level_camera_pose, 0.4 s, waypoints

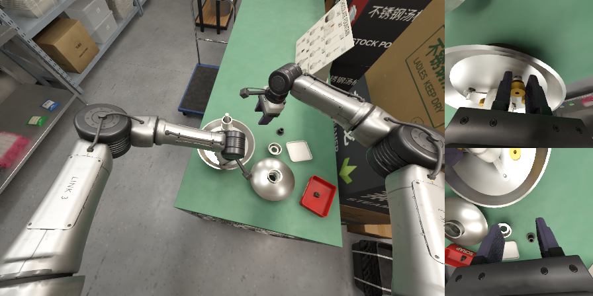R 152 527 391, -19 98 -2, -14 0 99, 52. L 19 627 256, -8 98 17, -90 0 -43, 23. Base. Camera 717, 0 90 43, 100 0 0
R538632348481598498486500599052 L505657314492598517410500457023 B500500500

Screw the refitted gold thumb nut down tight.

L502657314509598516412500547000
